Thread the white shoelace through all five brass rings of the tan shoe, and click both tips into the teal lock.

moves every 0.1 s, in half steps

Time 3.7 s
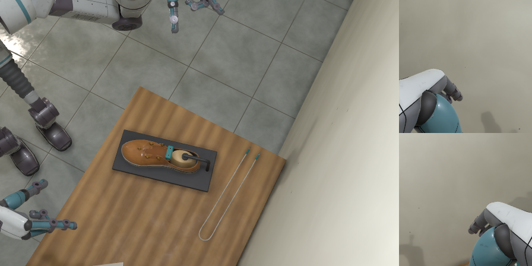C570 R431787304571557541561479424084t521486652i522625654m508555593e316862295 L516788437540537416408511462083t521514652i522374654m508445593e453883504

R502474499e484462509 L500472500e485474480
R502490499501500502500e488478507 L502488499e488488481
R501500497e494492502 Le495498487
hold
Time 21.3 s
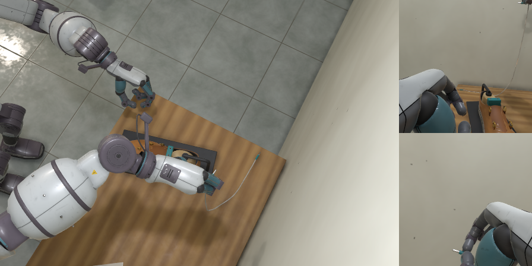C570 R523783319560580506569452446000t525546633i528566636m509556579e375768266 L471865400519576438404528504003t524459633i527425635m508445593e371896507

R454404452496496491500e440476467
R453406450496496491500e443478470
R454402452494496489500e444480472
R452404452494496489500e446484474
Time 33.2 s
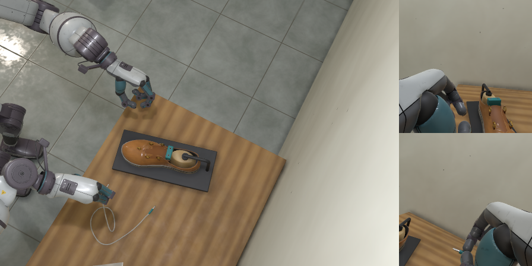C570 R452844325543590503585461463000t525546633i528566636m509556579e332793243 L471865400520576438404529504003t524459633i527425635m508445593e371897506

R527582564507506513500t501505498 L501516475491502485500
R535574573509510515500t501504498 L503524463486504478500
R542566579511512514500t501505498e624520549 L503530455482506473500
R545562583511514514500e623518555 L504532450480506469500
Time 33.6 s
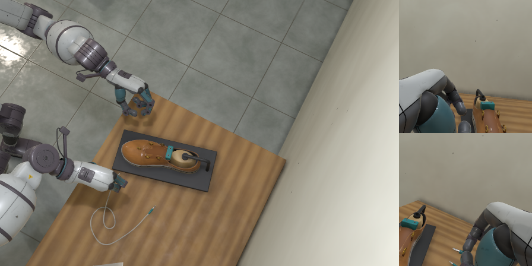C570 R458860339535594507585472456000t525546633i528566636m509556579e353797250 L472869393528567432409541503003t524459633i527425635m508445593e363901503

R545560583511514512500t501506497i501495497e616526561 L504532448480506469500
R543560583511514512500t501507497i501494497e606534563 L502532451480504469500
R539560574511512512500t501508496i501493496e592532563 L503530455485504474500
R535554564508512511500 L504528460488502482500
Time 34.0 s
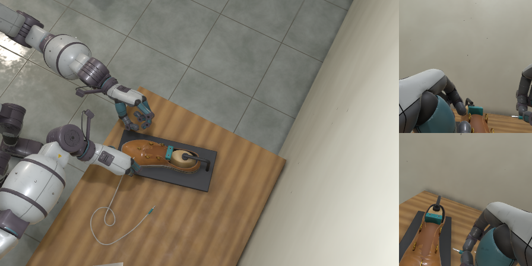C570 R466872356527596511583483447000t525546633i528566636m509556579e375803263 L473874383537552423419558501003t524459633i527425635m508445593e354906497

R523548544505508507500t502509495i502491495 L506524468
R513540526503504504500t501508496i501493496 L506524476495500497500
R504530507t502509495i502492495 L505514483
R500518502t501506497i501495497 L504510489
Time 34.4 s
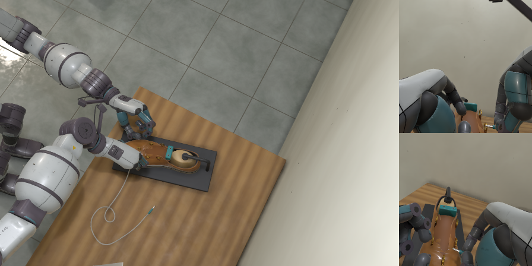C570 R469881362524596513581487443000t525546633i528566636m509556579e382808269 L475879378539548421421561499003t524459633i527425635m508445593e352908492

Rt501504498i501496498 L503504495
R500502500
hold
hold
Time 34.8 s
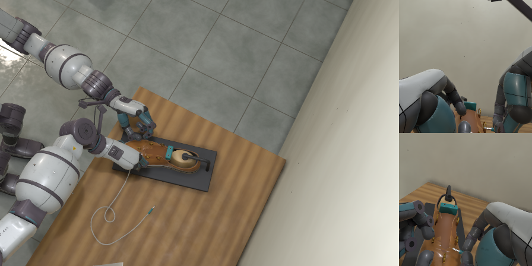C570 R469882362524596513581487443000t525546633i528566636m509556579e382809269 L475879377539548421421562499003t524459633i527425635m508445593e353908491

hold
hold
hold
hold
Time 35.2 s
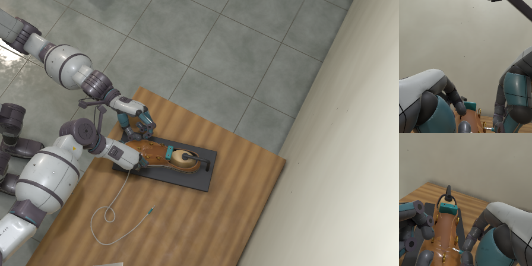C570 R469882362524596513581487443000t525546633i528566636m509556579e382809269 L475879377539548421421562499003t524459633i527425635m508445593e353908491

hold
hold
hold
hold
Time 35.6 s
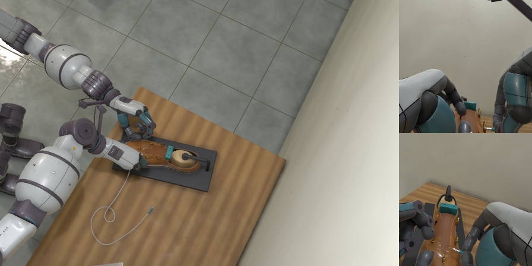C570 R469882362524596513581487443000t525546633i528566636m509556579e382809269 L475879377539548421421562499003t524459633i527425635m508445593e353908491

hold
hold
hold
hold
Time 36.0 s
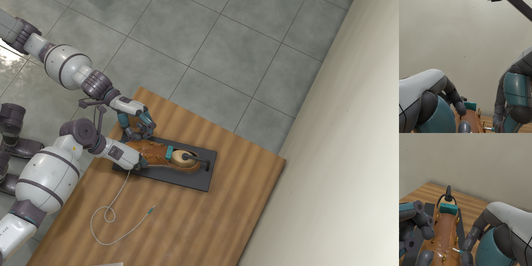C570 R469882362524596513581487443000t525546633i528566636m509556579e382809269 L475879377539548421421562499003t524459633i527425635m508445593e353908491

hold
R495504503497502495500e507500507
R491508508492504489500 L498498500
R487512515487506484500 L498494502
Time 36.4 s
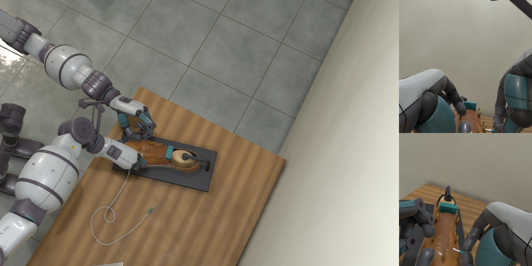C570 R469882362527596510580483443000t525546633i528566636m509556579e383809270 L475879377539548421421562499003t524459633i527425635m508445593e353908491

R485514517486508482500 L499494504
R489512516489506486500t501506497i501495497 L499496504502500502500
R499506515493504493500i501494497 L496500503
R505502513497504496500i501495497 L496502503504500499500
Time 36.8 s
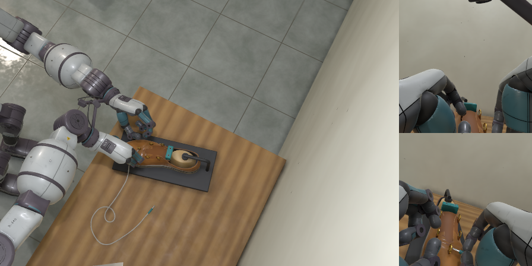C570 R467884365536593502576472441000t525546633i528566636m509556579e387813275 L475878378539549422421561499003t524459633i527425635m508445593e353908491

R507502513500504498500t500504498i500496498 L495508503
R506502509500504498500 L495508503502498498500
R505500507 L496506503502498500500
R503502505t501504498 L498504500
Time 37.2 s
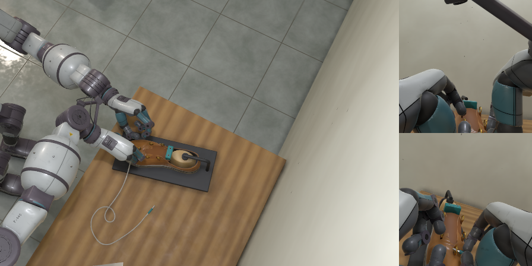C570 R468884367538593501574471439000t525546633i528566636m509556579e390815277 L474880378540550423421562500003t524459633i527425635m508445593e351908491

R502500502500500498500e505494503
hold
hold
hold
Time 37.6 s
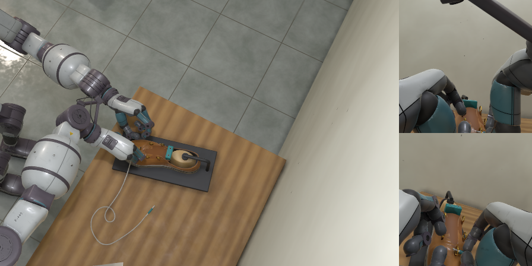C570 R469884367538592501574470439000t525546633i528566636m509556579e390814278 L474880378540550423421562500003t524459633i527425635m508445593e351908491

R500500500 L500498498506504499500
R500500500498502502500 L502498498514508499500
R500498502 L504498497522512500500
R501498504496502503500 L504500497529516500500
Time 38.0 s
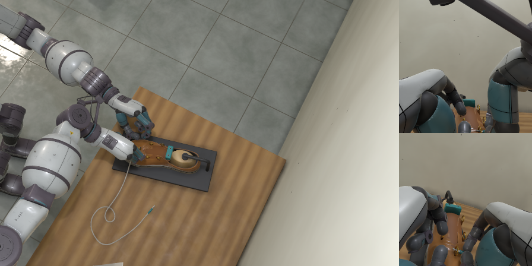C570 R469884367538593500573470439000t525546633i528566636m509556579e391814278 L474880378537557426422562508003t524459633i527425635m508445593e358905497

L504498497533518500500
R500500502 L504498497533518502500
R503500504 L501500496533518502500
R503500505 L501502494531516502500e587434546
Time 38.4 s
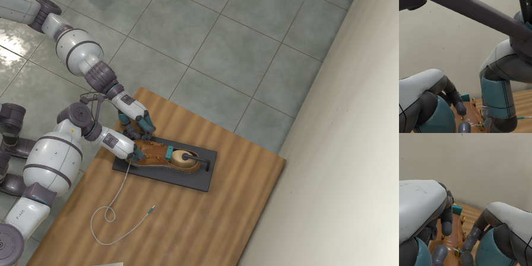C570 R469884368537593499573470439000t525546633i528566636m509556579e392814279 L474881378529572437424557531003t524459633i527425635m508445593e375894509

R503500505 L500504492527514501500
R503500504502498498500 L502508487523510502500
R502502502507496495500 L498510482521506502500
R502500500511492492500 L498510480519504502500
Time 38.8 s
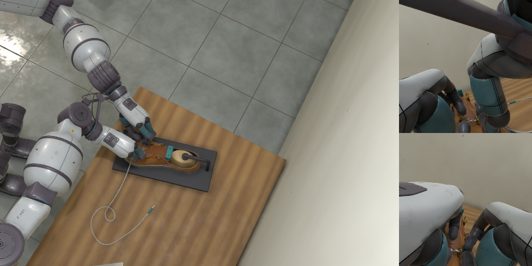C570 R469884369538592500574470439000t525546633i528566636m509556579e391815279 L474883376524582448426550545003t524459633i527425635m508445593e387886511

R500500500513492491500 L498508482515502501500
R500500500509494494500 L500506488511502502500
R500500502505496497500 L499504494506500501500
R500500502 L500500498
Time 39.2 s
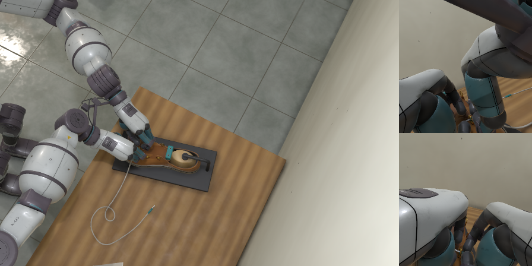C570 R470884369542590508575470441000t524546633i528566636m509556579e387816275 L474884373523586454426546550003t524459633i527425635m508445593e390885508

Rt502505498i501495497
Rt502506497i501494496
Rt502507497i501493496
Rt502508496i502492495 L500502500
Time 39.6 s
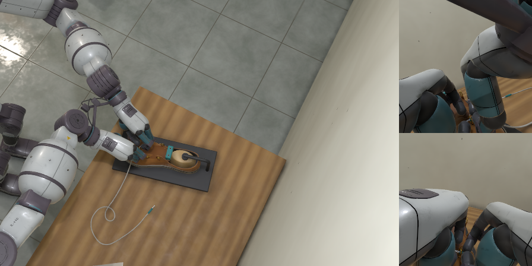C570 R470884369542590509575471441000t524546633i528566636m509556579e387816275 L474884373523586455426546550003t524459633i527425635m508445593e390885508

Rt502509495i502491494
L500504500
L500504500
Lt500496500i500503500
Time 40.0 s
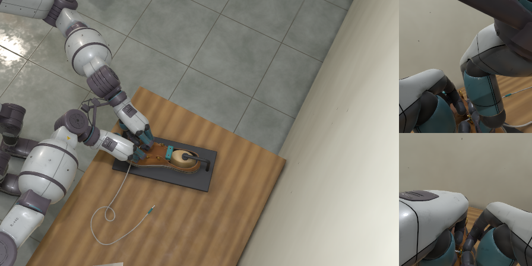C570 R470884369542590509575471441000t524546633i528566636m509556579e387816275 L474885373523586454426546550003t524459633i527425635m508445593e390885508

L498502500t500495500i500505500
Lt500495500
Lt500496500i501505500
Lt500497500i500499500
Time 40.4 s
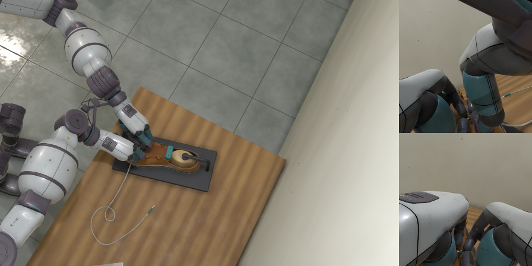C570 R470884369542590509575471441000t524546633i528566636m509556579e387816275 L473885373523586454426546550000t524453633i527429636m508445593e390885508

Lt500497500i500499500
L500502500t500501500i500502499
Lt500499499i500505499m500500498
Li501505498m500500496
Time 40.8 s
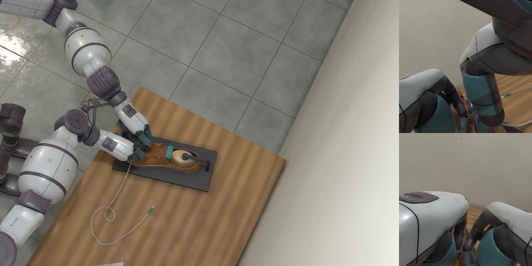C570 R470884369542590509575471441000t524546633i528566636m509556579e387816275 L473885373523586454426546550000t524452633i527429636m508445593e390885508

Lt501497498i501505498
Lt501497498i501506497m500500496
Lt500497498m500500496
Lt500497499i501507497m500500496
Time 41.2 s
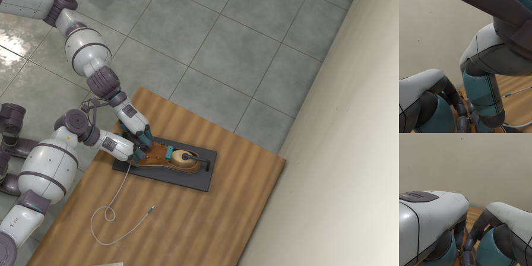C570 R470884369542590509575471441000t524546633i528566636m509556579e387816275 L474885373523586454426546550000t525451632i527430636m508445587e390885508

Rt502507497i501493496 Lt500496499m500500496
Rt501502499i501498499 Li502508496m500500496
Rt500499500i500501500 Lt501496498
Lt501495497i502509495m500499497
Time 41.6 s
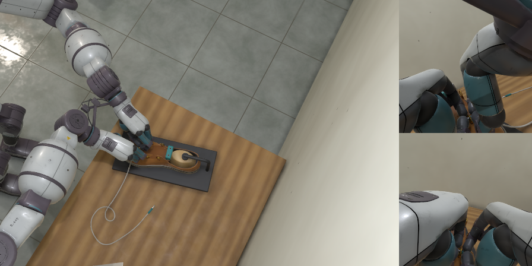C570 R470884369542590509575471441000t524546633i528567636m509556579e387816275 L474885373523586454426546549000t524450632i528430636m509445582e390885508

Rt500498500i500501500
Ri500501500 Lm500499498
Rt501496500i500503500 Lm500500498
Rt501492501i499508500m500499504
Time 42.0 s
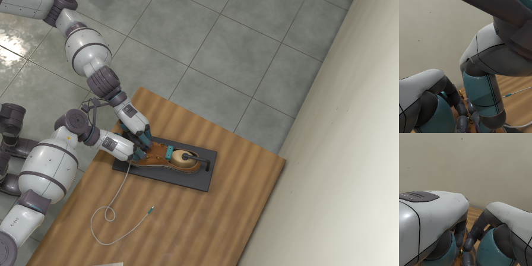C570 R470884369542590509575471441000t524545633i528568636m509556579e387816275 L474885373523586454426546549000t524449632i528430636m509444580e390885508

Rt501492501m500498508 Li502510495
Rm500498509 Lt501496498
R500500498t500501500m500500508 Lt501496498i501509495
R499498494t500503500i500501500m500500506 L498502502506502499500t501496499i501510495
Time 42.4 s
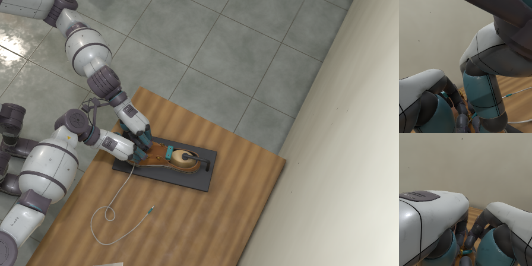C570 R470884369542590508575471441007t524537634i527575636m509554588e387816275 L474885373523586454426546549000t525447630i528431636m509444579e390885508

R498496490t500504500 L501500504511502494500
R495492483m500500502e489488488 L506498509514500489500
R493488477e484484481 L509496513515498483500
R492482471e477482474 L507494517512492477500t500495498i501509495
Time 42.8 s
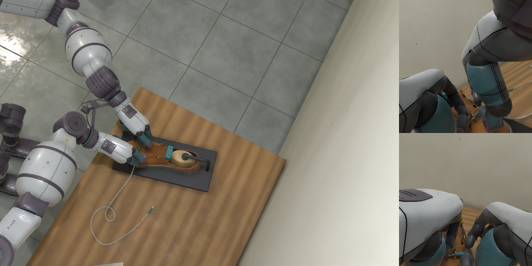C570 R469883366542590508575470441003t525541634i527576636m509554592e385814273 L475885375529588462429547553000t525447631i528433635m509444579e392884508

R491478467e472482473 L505492517507488474500
R492480469 L501496516502486477500t501495498
R495486476 L503496514498486482500
R498494488
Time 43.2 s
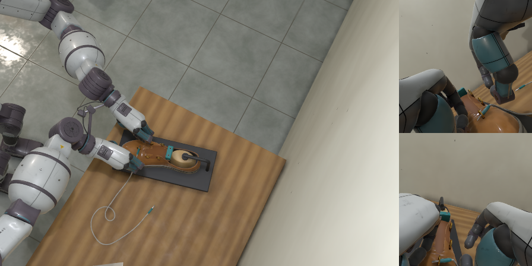C570 R467879360542590508575471441003t525541634i527576636m509554592e380811268 L477883378545583467433556549000t525448631i528433635m509444579e385889507

Lt500498500i501505498m500499497
Lt500502501i501501499m500499498
L500500500m500500502
Lt500502500m500501505
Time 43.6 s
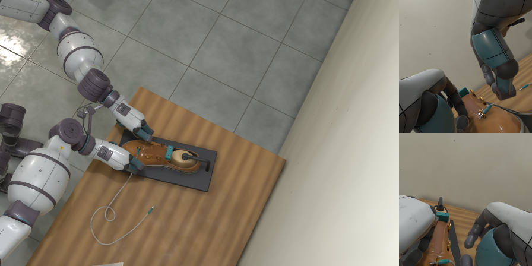C570 R467879360542590508575471441003t525541634i527576636m509554592e380811268 L477883378546582467433557548000t524449632i528433636m509444578e384890506

Li500501499m500502506
Lm500501504
Lm500500503
Lt500497499i500504498m500500502
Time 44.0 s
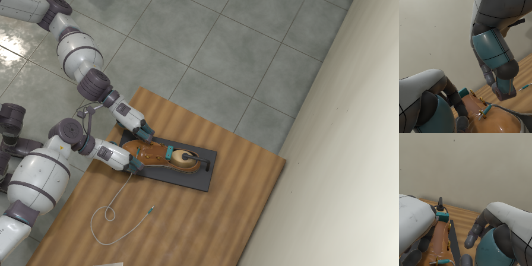C570 R467879360542590508575471441003t525541634i527576636m509554592e380811268 L477883378546582467433557548000t524450632i528433635m509445584e384890506

Lt501494498i501507497m501500500
Li501506497m500500496
Lt500500501i500501499
Lt500501501i500499500m500499497
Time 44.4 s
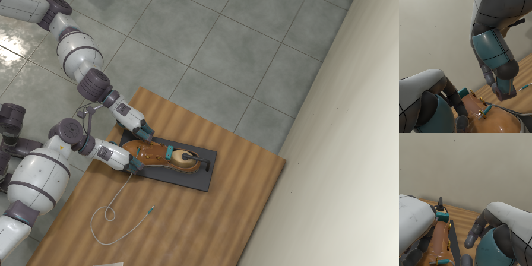C570 R467879360542590508575471441003t525541634i527576636m509554592e380811268 L477883378546582467433557548000t524449632i528434635m509445581e384890506

Lm500500501
Lt500501500m500500502
R501502506504500499500 Lt500503500i500499499m500501505
R502504512508500498500 Lt500506501i499495500m500500507
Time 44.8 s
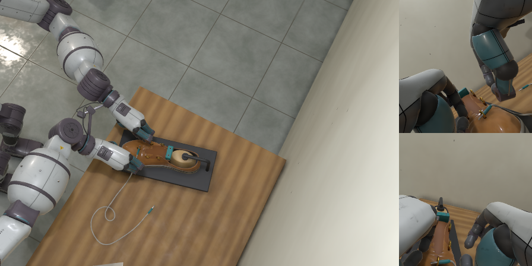C570 R468879360542590510575471441003t525541634i527576636m509554592e380811268 L477883378546582467433557548000t524452632i528432635m509446584e384890506

R505508517513500495500 Lt500508501i499492500m500500508
R506510521517500495500 Lm500500507
R507510523517500495500e498516502
R504510522515500495500e498514502
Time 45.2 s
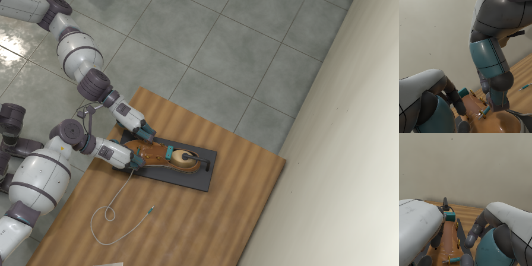C570 R469880365545587519574476438003t525541634i527576636m509554592e379815268 L477883378546582468433557548003t524459633i527424635m509446592e384890506

R505512515511500496500e501512504
R504514509 Li500501500
R503514505
R501512504
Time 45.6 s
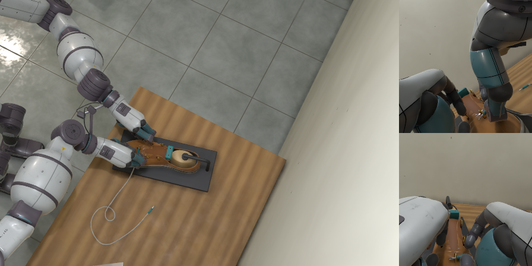C570 R470883367546586523574477437003t525541634i527576636m509554592e380817269 L477883378546582467433557548003t524459633i527425635m509446593e384890506

R500510502
R500508502
hold
hold
